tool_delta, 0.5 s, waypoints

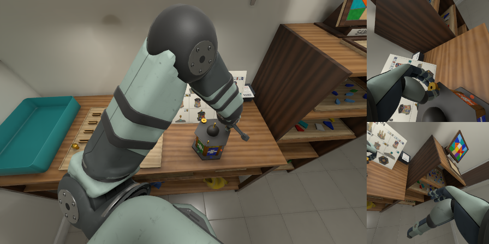R 402 262 82, 0 100 1, 55 -1 84, 81, tips 13 -10 103, 18 89 104, 3 90 105, -11 90 102. L 204 503 353, -5 100 5, -66 1 -75, 17, tips 14 -23 104, 20 -52 105, 5 -53 105, -8 -36 47. Base. Head 33 53. Camera 684, 0 80 60, 100 0 0

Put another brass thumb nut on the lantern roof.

R499500500501500500500 L500500502500501500486t500486496i500504499m500510495r500500500 B500500500 E497498
